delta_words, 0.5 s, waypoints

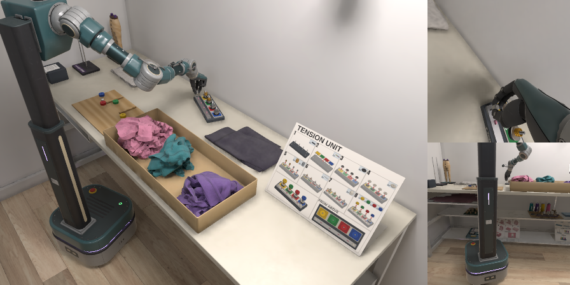R -94 962 1743, 0 100 -1, 47 1 88, 6, tips 16 37 124, 24 57 125, 6 57 125, -10 43 56, -22 42 51. Base. Camera 1827, 0 60 80, 100 0 0

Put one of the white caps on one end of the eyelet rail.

R right 1 down 9 close 6t502518493i498491497m499491496r500500500l500500500 B500500500
